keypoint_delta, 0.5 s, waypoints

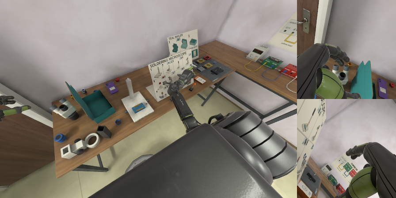R 315 490 585, 73 51 46, 23 -81 54, 96, tips 15 -12 123, 23 106 124, 6 106 125, -10 40 66, -21 39 59. L -448 278 188, 30 57 76, 93 0 -37, 68, tips 15 -5 125, 24 -88 126, 6 -88 125, -10 -40 65, -21 -39 59. Base. Head -29 53. Camera 665, 0 80 60, 100 0 0

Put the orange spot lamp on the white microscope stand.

R560501506365518578509585445t500500500i499500500r500500500l500500500 L500500499504499499496499503t500501500i500499500m500499500r500500500l501500499 B500500500
